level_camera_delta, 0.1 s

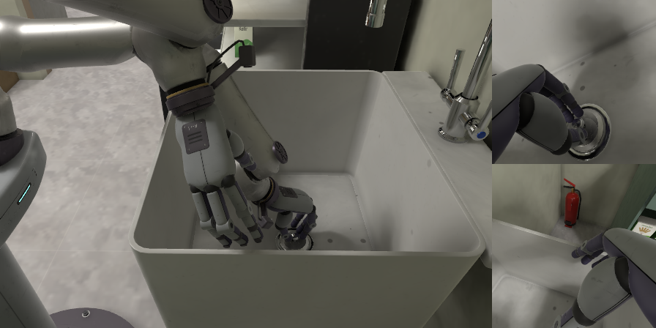R 4 390 407, 43 89 16, -3 20 -98, 106, tips 16 -12 136, 28 115 137, 6 116 138, -18 116 134. L 115 685 593, 6 100 2, -93 7 -35, 17, tips 16 -34 137, 24 -67 138, 6 -68 138, -13 -62 134. Camera 717, 0 63 78, 100 0 0

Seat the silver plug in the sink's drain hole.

L500493500500500500509t500505500i501493500m500494500r499493500
